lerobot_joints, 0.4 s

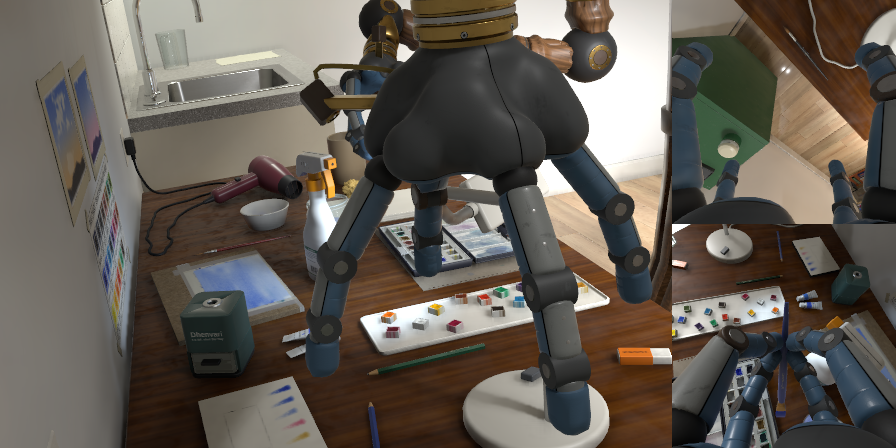R joints -12 -7 15 119 49 -89 66, 555 -65 221, 31 72 -63, 60 -66 -46, 8, tips 0 -14 177, 14 2 177, 2 14 177, -14 -2 176. L joints 2 62 69 72 -56 -99 24, 680 661 288, 0 0 -100, 0 -100 0, 195, tips 0 110 179, 110 0 179, 0 -110 179, -110 0 179. Torso joints 502. Base. Camera 848 1082 526, -17 -93 -34, -97 22 -12
{"right_j1.pos": -12.0, "right_j2.pos": -7.1, "right_j3.pos": 14.7, "right_j4.pos": 119.3, "right_j5.pos": 48.6, "right_j6.pos": -88.5, "right_j7.pos": 66.4, "right_grip.pos": 4, "right_thumb_x.pos": 0.0, "right_thumb_y.pos": -13.8, "right_thumb_z.pos": 176.6, "right_index_x.pos": 14.0, "right_index_y.pos": 1.8, "right_index_z.pos": 177.0, "right_middle_x.pos": 1.6, "right_middle_y.pos": 13.9, "right_middle_z.pos": 177.3, "right_ring_x.pos": -13.5, "right_ring_y.pos": -2.3, "right_ring_z.pos": 176.5, "left_j1.pos": 2.4, "left_j2.pos": 62.0, "left_j3.pos": 69.0, "left_j4.pos": 72.0, "left_j5.pos": -56.4, "left_j6.pos": -98.9, "left_j7.pos": 23.6, "left_grip.pos": 100, "left_thumb_x.pos": 0.0, "left_thumb_y.pos": 109.7, "left_thumb_z.pos": 178.8, "left_index_x.pos": 109.8, "left_index_y.pos": 0.0, "left_index_z.pos": 178.8, "left_middle_x.pos": 0.0, "left_middle_y.pos": -109.8, "left_middle_z.pos": 178.8, "left_ring_x.pos": -109.8, "left_ring_y.pos": 0.0, "left_ring_z.pos": 178.8, "t1.pos": 501.8, "forward.pos": 0.0, "left.pos": 0.0, "turn_left.pos": 0.0}

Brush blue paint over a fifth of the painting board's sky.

{"right_j1.pos": -6.5, "right_j2.pos": 4.7, "right_j3.pos": 20.4, "right_j4.pos": 111.4, "right_j5.pos": 50.0, "right_j6.pos": -101.3, "right_j7.pos": 61.7, "right_grip.pos": 0, "right_thumb_x.pos": 4.0, "right_thumb_y.pos": 4.0, "right_thumb_z.pos": 164.8, "right_index_x.pos": -10.8, "right_index_y.pos": -13.5, "right_index_z.pos": 158.2, "right_middle_x.pos": -14.4, "right_middle_y.pos": -10.1, "right_middle_z.pos": 160.4, "right_ring_x.pos": 6.7, "right_ring_y.pos": 14.2, "right_ring_z.pos": 163.3, "left_j1.pos": 2.4, "left_j2.pos": 62.0, "left_j3.pos": 69.0, "left_j4.pos": 72.1, "left_j5.pos": -56.4, "left_j6.pos": -98.9, "left_j7.pos": 23.5, "left_grip.pos": 100, "left_thumb_x.pos": 0.0, "left_thumb_y.pos": 109.7, "left_thumb_z.pos": 178.8, "left_index_x.pos": 109.8, "left_index_y.pos": 0.0, "left_index_z.pos": 178.8, "left_middle_x.pos": 0.0, "left_middle_y.pos": -109.8, "left_middle_z.pos": 178.8, "left_ring_x.pos": -109.8, "left_ring_y.pos": 0.0, "left_ring_z.pos": 178.8, "t1.pos": 501.8, "forward.pos": 0.0, "left.pos": -0.1, "turn_left.pos": 0.0}
